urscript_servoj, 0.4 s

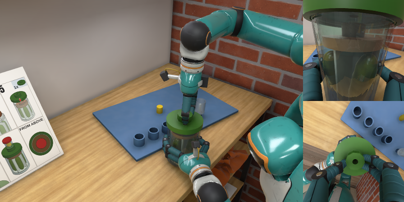R joints 79 63 -59 125 93 -95 165, 355 -166 171, 0 0 -100, 6 -100 0, 32, tips 0 -22 145, 12 29 146, -12 25 145. L joints 17 8 -50 102 24 -13 80, 364 -187 64, 50 -86 -4, -86 -51 2, 80, tips 0 47 144, 12 -50 147, -12 -50 146. Torso joints 487. Base. Camera 265 471 609, 25 -81 -53, -95 -31 2
servoj([1.3791, 1.0920, -1.0296, 2.1791, 1.6294, -1.6652, 2.8871]) # right
rq_move(191) # right
set_thumb([0.000, -0.022, 0.145]) # right
set_index([0.012, 0.029, 0.146]) # right
set_middle([-0.012, 0.025, 0.145]) # right
servoj([0.2907, 0.1451, -0.8794, 1.7749, 0.4171, -0.2292, 1.3942]) # left
rq_move(94) # left
set_thumb([0.000, 0.047, 0.144]) # left
set_index([0.012, -0.050, 0.147]) # left
set_middle([-0.012, -0.050, 0.146]) # left
set_torso([0.487])
set_base([0.000, 0.000, 0.0000])

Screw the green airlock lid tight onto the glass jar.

servoj([1.3782, 1.0948, -1.0290, 2.1723, 1.6304, -1.6676, 2.8762]) # right
rq_move(183) # right
set_thumb([0.000, -0.025, 0.145]) # right
set_index([0.012, 0.031, 0.146]) # right
set_middle([-0.012, 0.027, 0.146]) # right
servoj([0.2812, 0.1450, -0.8783, 1.7852, 0.4070, -0.2292, 1.3874]) # left
rq_move(123) # left
set_thumb([0.000, 0.008, 0.136]) # left
set_index([0.012, -0.012, 0.141]) # left
set_middle([-0.012, -0.013, 0.141]) # left
set_base([0.000, 0.000, -0.0001])
